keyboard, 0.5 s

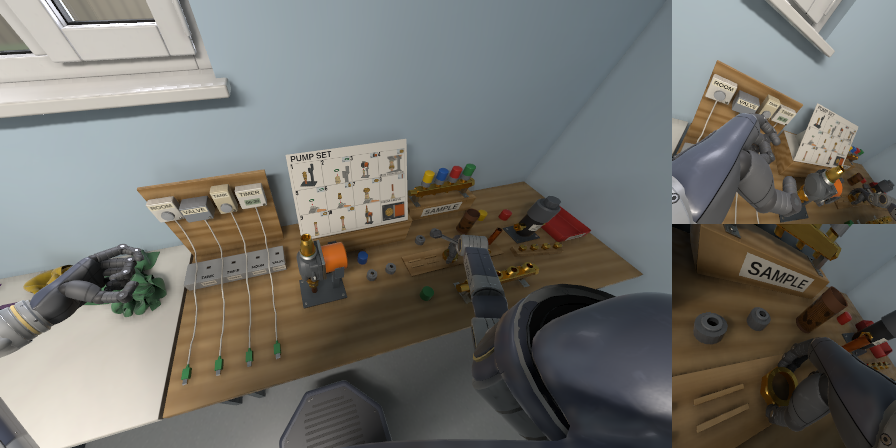R 461 761 500, 0 100 0, 52 0 85, 51, tips 15 14 124, 24 79 126, 7 80 125, -10 40 59, -21 41 54. L -375 388 219, 90 30 31, 33 0 -94, 30, tips 16 -16 107, 16 -78 107, 6 -44 74, -10 -40 66, -22 -39 59. Base. Head -14 49. Camera 789, 0 75 66, 100 0 0

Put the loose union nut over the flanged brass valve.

R> a1 r35 x15 ring -1 1 0 little 0 1 -2
